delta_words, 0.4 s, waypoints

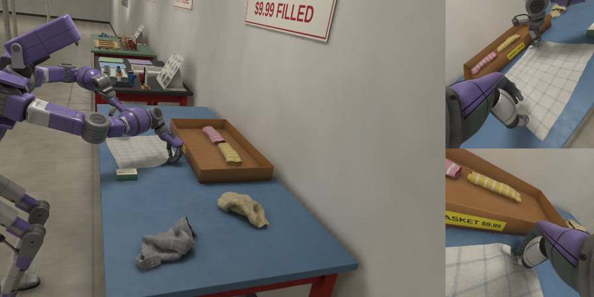R -144 675 1491, 1 100 5, 98 0 -21, 0, tips 14 37 125, 19 50 125, 4 51 126, -12 47 122. L -454 613 1678, -8 99 -9, -100 -8 -1, 35, tips 15 -22 124, 21 -71 126, 4 -71 125, -13 -72 122. Base. Camera 694, 5 37 93, 99 -12 0

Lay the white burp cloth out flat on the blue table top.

R left 24 up 42 away 9 tipnear 1 tipright 4 open 1t504523492i500489495m501494497r500500500 L right 0 open 1t500500500i500500500m500500500r500500500 B500500500
